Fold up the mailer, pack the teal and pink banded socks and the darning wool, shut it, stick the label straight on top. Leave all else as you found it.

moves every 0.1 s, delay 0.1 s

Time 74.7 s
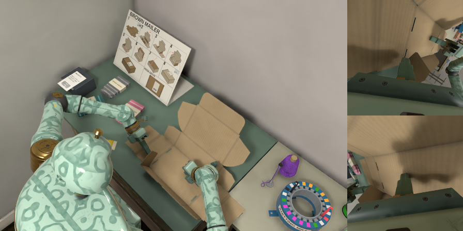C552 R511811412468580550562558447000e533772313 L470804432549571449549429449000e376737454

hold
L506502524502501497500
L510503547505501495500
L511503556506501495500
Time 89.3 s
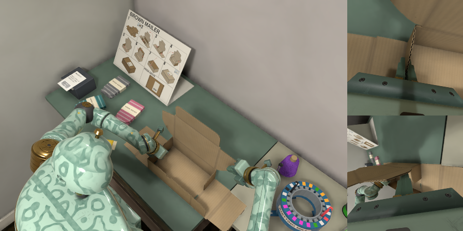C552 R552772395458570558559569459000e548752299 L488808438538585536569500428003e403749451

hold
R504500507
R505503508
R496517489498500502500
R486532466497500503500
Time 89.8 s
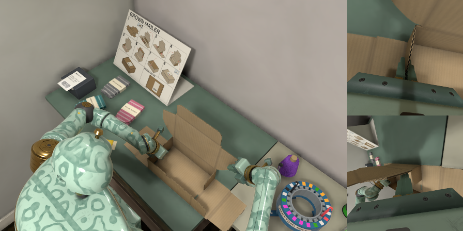C552 R552776395457570557558570458000e548753299 L488808438538585536569500428003e403749451

R482537456496500504500
R480538454496500504500
R480539454496499504500e487511456
R480539454495499505500
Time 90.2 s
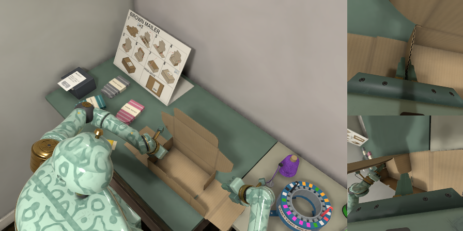C552 R545790378454571554555570455000e543759279 L488808438538585536569500428003e403749451

R478537455495499505500
R476533457496499504500
R471525465
R466516478
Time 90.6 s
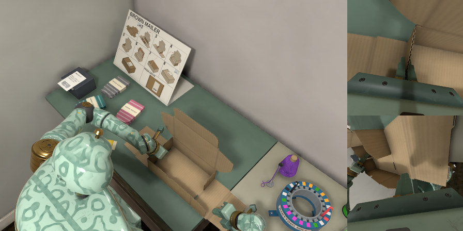C552 R532806357449570550551571451000e537758262 L488808438538585536569500428003e403749451

R463509501499500500500
R467504521
R491499527
R516496525
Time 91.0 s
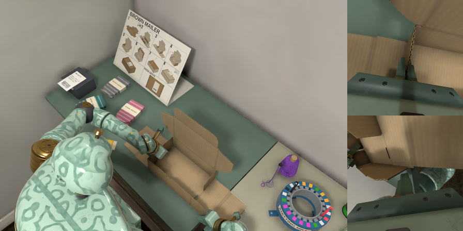C552 R520809361449571549551571451000e535762265 L488808438538585536569500428003e403749451

R521494528
R514494534
R503494537
R492496536
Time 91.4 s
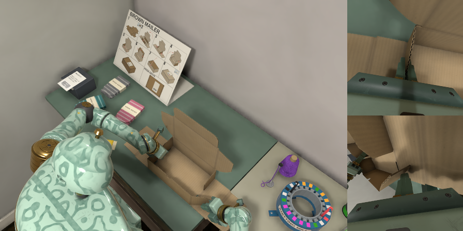C552 R527806376449571549551571451000e538766279 L488808438538585536569499428003e403749451

R481498531e495512527
R473499525
R469500515
R470500505
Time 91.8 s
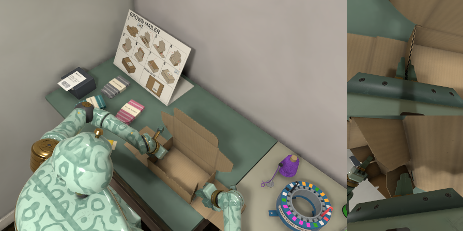C552 R518806386449571549551570451000e536770288 L488808438538585536569500428003e403749451

R471500498
R474500495
R485500497
R495500499
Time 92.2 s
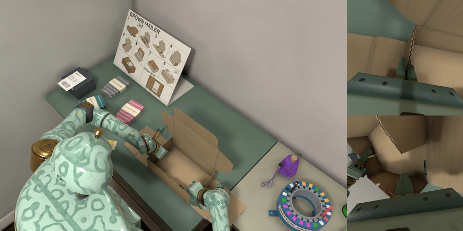C552 R506806386450571549551570450000e534772286 L488808438539585535568499427003e402749451

hold
R499500500
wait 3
R503500501
R524500503
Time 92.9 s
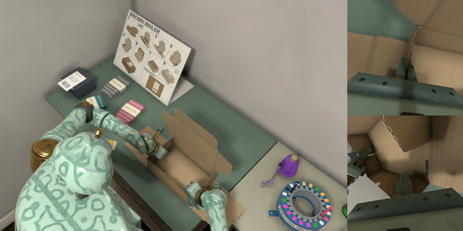C552 R507806386449571549551571451000e534772286 L488808438539585535568499427003e402749451

R546500503
R551501491
R547501478499500498500
R549500475494501490500e511484488
